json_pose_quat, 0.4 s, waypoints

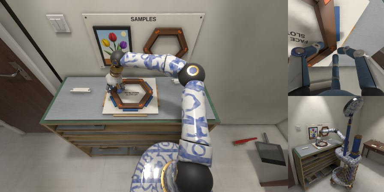R 522 349 86, 7 33 -94, 7 94 33, 30, tips 0 -43 147, 11 6 143, -12 5 143. Base. Head 0 52. Camera 16 152 661, 62 0 -78, 0 -100 0
{"arm": {"position": [0.522, 0.349, 0.086], "rotation": [0.030, 0.042, 0.985, 0.167], "gripper": 0.030, "thumb": [0.000, -0.043, 0.147], "index": [0.011, 0.006, 0.143], "middle": [-0.012, 0.005, 0.143]}, "base": [0.000, 0.000, 0.000], "head": [-0.001, 0.900]}

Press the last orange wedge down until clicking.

{"arm": {"position": [0.463, 0.334, 0.119], "rotation": [0.141, 0.209, 0.930, 0.268], "gripper": 0.056, "thumb": [0.000, -0.040, 0.147], "index": [0.028, 0.016, 0.146], "middle": [-0.029, 0.016, 0.146]}, "head": [-0.003, 0.900]}
